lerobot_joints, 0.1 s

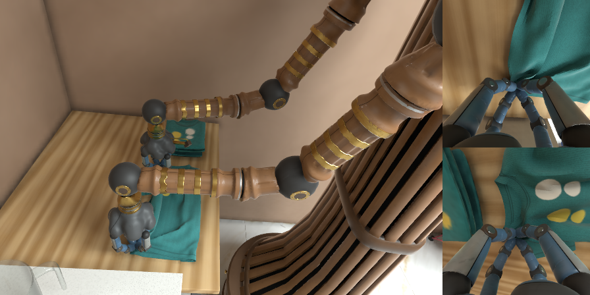R joints 1 19 -25 72 -1 -93 -26, 652 -116 33, 1 -17 -98, 66 74 -12, 4, tips 0 -13 176, 13 -2 175, -2 11 175, -14 2 176. L joints -38 17 49 79 -12 -91 46, 633 227 23, -1 0 -100, -57 -82 0, 8, tips 0 15 176, 12 -1 175, -1 -12 175, -9 1 173. Torso joints 588. Camera 415 692 827, 1 -77 -63, -99 -10 12
{"right_j1.pos": 0.5, "right_j2.pos": 19.3, "right_j3.pos": -25.1, "right_j4.pos": 72.3, "right_j5.pos": -1.5, "right_j6.pos": -93.1, "right_j7.pos": -25.9, "right_grip.pos": 2, "right_thumb_x.pos": 0.0, "right_thumb_y.pos": -12.6, "right_thumb_z.pos": 175.9, "right_index_x.pos": 12.7, "right_index_y.pos": -2.4, "right_index_z.pos": 175.0, "right_middle_x.pos": -1.9, "right_middle_y.pos": 11.3, "right_middle_z.pos": 174.7, "right_ring_x.pos": -13.7, "right_ring_y.pos": 1.7, "right_ring_z.pos": 175.7, "left_j1.pos": -38.3, "left_j2.pos": 16.6, "left_j3.pos": 48.6, "left_j4.pos": 79.4, "left_j5.pos": -12.5, "left_j6.pos": -90.6, "left_j7.pos": 46.1, "left_grip.pos": 4, "left_thumb_x.pos": 0.0, "left_thumb_y.pos": 15.0, "left_thumb_z.pos": 176.1, "left_index_x.pos": 11.7, "left_index_y.pos": -0.9, "left_index_z.pos": 175.1, "left_middle_x.pos": -0.8, "left_middle_y.pos": -12.5, "left_middle_z.pos": 175.4, "left_ring_x.pos": -9.4, "left_ring_y.pos": 1.4, "left_ring_z.pos": 173.5, "t1.pos": 587.8}

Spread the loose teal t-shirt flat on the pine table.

{"right_j1.pos": 0.6, "right_j2.pos": 19.3, "right_j3.pos": -25.1, "right_j4.pos": 72.4, "right_j5.pos": -1.5, "right_j6.pos": -93.1, "right_j7.pos": -25.9, "right_grip.pos": 0, "right_thumb_x.pos": 0.0, "right_thumb_y.pos": -5.7, "right_thumb_z.pos": 171.9, "right_index_x.pos": 3.1, "right_index_y.pos": -0.4, "right_index_z.pos": 169.6, "right_middle_x.pos": -0.2, "right_middle_y.pos": 3.0, "right_middle_z.pos": 169.8, "right_ring_x.pos": -1.6, "right_ring_y.pos": -0.3, "right_ring_z.pos": 168.7, "left_j1.pos": -38.5, "left_j2.pos": 16.3, "left_j3.pos": 48.6, "left_j4.pos": 80.1, "left_j5.pos": -12.2, "left_j6.pos": -91.0, "left_j7.pos": 46.1, "left_grip.pos": 15, "left_thumb_x.pos": 0.0, "left_thumb_y.pos": 23.0, "left_thumb_z.pos": 179.1, "left_index_x.pos": 22.7, "left_index_y.pos": 0.1, "left_index_z.pos": 179.0, "left_middle_x.pos": 0.2, "left_middle_y.pos": -22.5, "left_middle_z.pos": 178.4, "left_ring_x.pos": -22.4, "left_ring_y.pos": 0.4, "left_ring_z.pos": 178.5, "t1.pos": 587.7}
